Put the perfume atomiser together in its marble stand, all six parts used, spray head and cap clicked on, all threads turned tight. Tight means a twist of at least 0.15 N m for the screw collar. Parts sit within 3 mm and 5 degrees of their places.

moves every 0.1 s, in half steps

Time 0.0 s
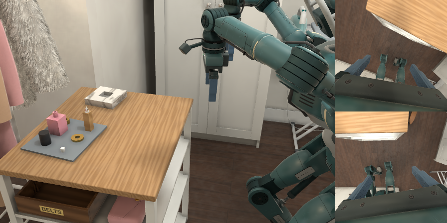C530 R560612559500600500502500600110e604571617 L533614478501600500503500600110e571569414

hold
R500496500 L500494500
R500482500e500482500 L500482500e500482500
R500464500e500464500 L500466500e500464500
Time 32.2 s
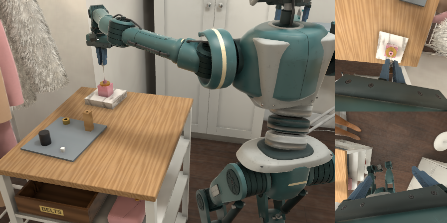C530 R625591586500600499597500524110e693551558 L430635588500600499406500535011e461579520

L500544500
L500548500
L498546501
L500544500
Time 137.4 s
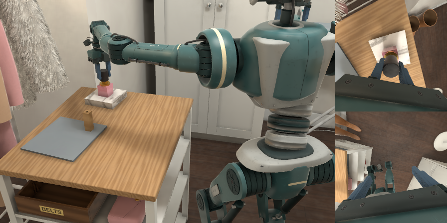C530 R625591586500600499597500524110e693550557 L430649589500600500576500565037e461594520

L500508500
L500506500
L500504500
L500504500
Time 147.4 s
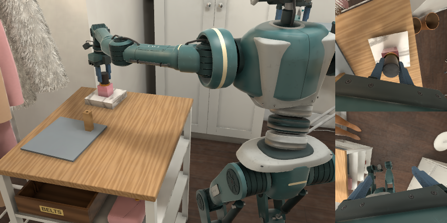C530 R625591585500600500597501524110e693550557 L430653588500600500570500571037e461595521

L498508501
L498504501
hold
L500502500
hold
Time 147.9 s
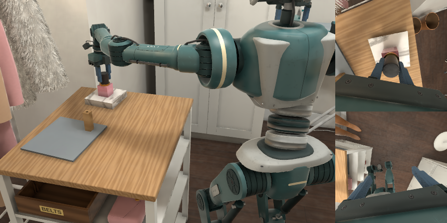C530 R625591586500600499597500524110e693550557 L430653589500600500570500571037e461595520

hold
hold
L500500500500500500509
hold
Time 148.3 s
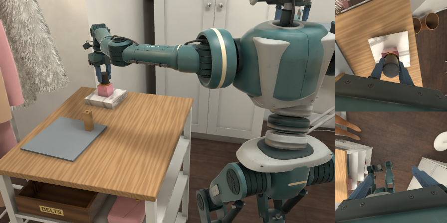C530 R625591586500600499597500524110e693550557 L430653588500600500570500571037e461595520

L498500501500500500509
L498500501500500500509
L500500500500500500509
L500500500500500500509
L500498500
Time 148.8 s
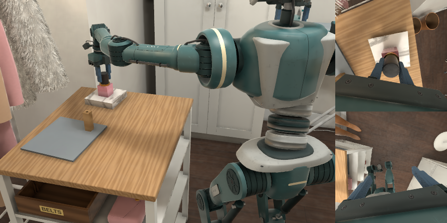C530 R625591586500600499597500524110e693550557 L430653588500600500570500571038e461595520

L500496500500500500509
L500494500500500500509
L500496500
L500494500
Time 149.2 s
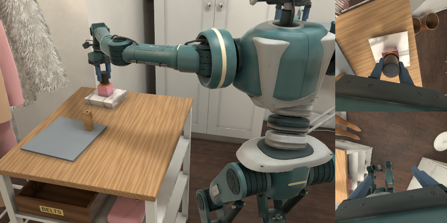C530 R625591586500600499597500524110e693550557 L430652589501600500570500571038e461595520

L500494500
L500496500
L500498500
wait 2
L500492500500500500508
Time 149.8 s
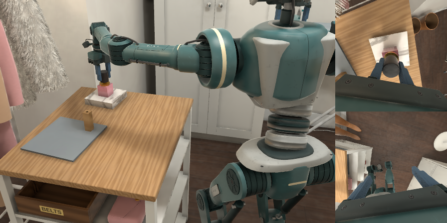C530 R625591586500600499597500524110e693550557 L430651589501600500570500571038e461595520

L500484500
L502478499500494500500
L502474499500486500500
L500474500500478500500
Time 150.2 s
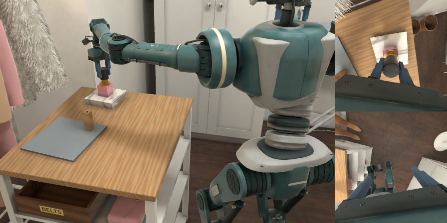C530 R625591586500600499597500524110e693550557 L430647588500600500567500574038e460593520

L500474500500474500500
L500478500500474500500
L500484500500474500500
L500496500500482500500
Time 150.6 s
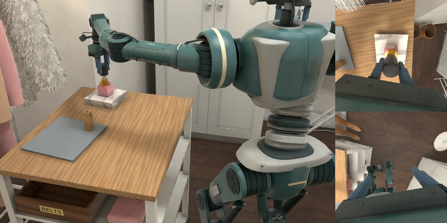C530 R625591586500600499597500524110e693550557 L430642588500600500552500585038e460591520

L500508500500490500500
L500518500
L500522500e499500498
L500520500
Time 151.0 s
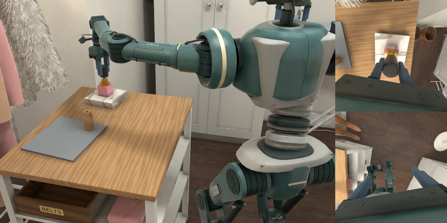C530 R625591586500600499597500524110e693550557 L430645588500600499548500588038e460592520

L498514501
L500512500500502500500
L500510500500508500500
L500506500500516500500
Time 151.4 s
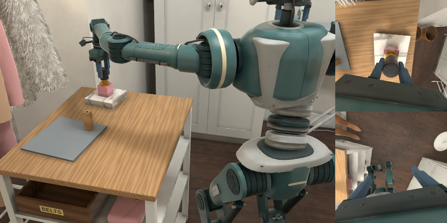C530 R625591586500600499597500524110e693550557 L430648589500600500550500586038e460593520

L500504500500520500500
L500504500500524500500
L500506500500524500500
L500506500500522500500
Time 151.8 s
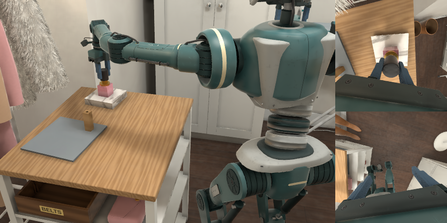C530 R625591586500600499597500524110e693550557 L430649588500600500564500577038e461593520

L500506500500520500500
L500506500
L500508500500504500500
L500510500
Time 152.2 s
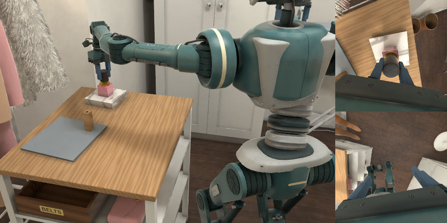C530 R625591586500600499597500524110e693550557 L430650588500600500570500571038e461594520

L500510500
L500508500
L500506500
L500504500
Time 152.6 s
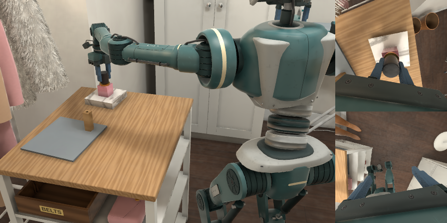C530 R625591586500600499597500524110e693550557 L430652588500600500570500571038e461594520

L500504500
hold
hold
L500500500500500500510
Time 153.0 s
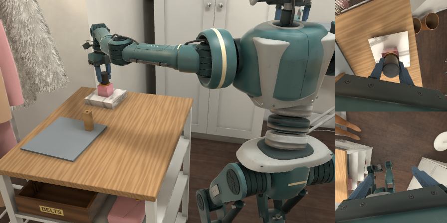C530 R625591586500600499597500524110e693550557 L430653588500600500570500571039e461594520

L500500500500500500508
hold
L500500500
L500498500
L498488501
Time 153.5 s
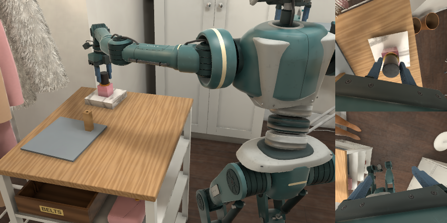C530 R625591586500600499597500524110e693550557 L430653588500600500570500571046e461594520

L497474502
L499464503
L502460499
L503464498
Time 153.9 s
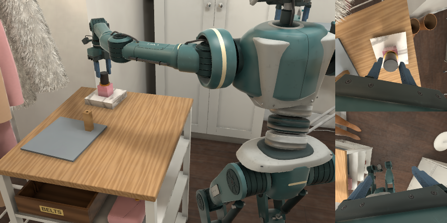C530 R625591586500600499597500524110e693550557 L430646589500600500570500571046e461592520

L502474499
L500488500
hold
hold
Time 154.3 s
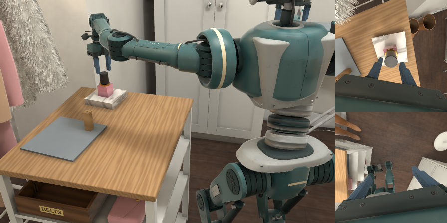C530 R625591586500600499597500524110e693550557 L430642589500600500570500571046e460591520

L500500500500500500460
L500500500500500500460
L500500500500500500460
hold
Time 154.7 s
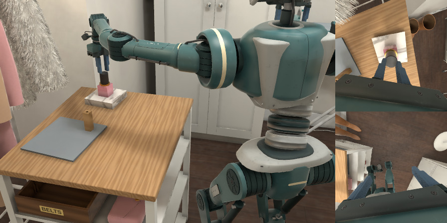C530 R625591586500600499597500524110e693550557 L430642589500600500570500571022e460591520

hold
hold
hold
hold
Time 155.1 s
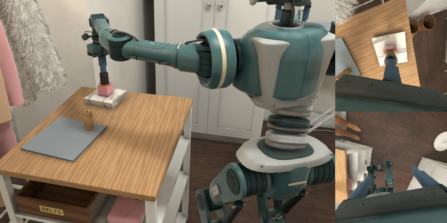C530 R625591586500600499597500524110e693550557 L430642589500600500570500571000e460591520

L500502500
L500504500
L500506500
L500506500
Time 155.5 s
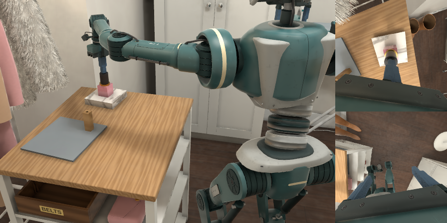C530 R625591586500600499597500524110e693550557 L430643589500600500570500571000e460591520

L500506500
hold
hold
hold
L500504500
L500506500
hold
hold
L500508500
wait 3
L498510501
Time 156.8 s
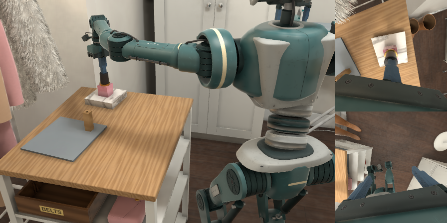C530 R625591585500600499597500524110e693550557 L430644589500600500570500571000e460591520

hold
L498512501
hold
hold
L500512500
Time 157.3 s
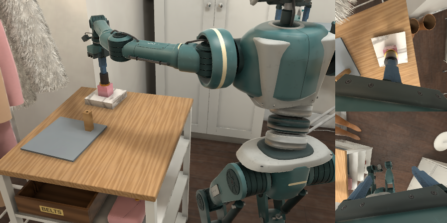C530 R625591585500600499597501524110e693550557 L430644589500600500570500571000e461591520

hold
L498514501
hold
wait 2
L500510500
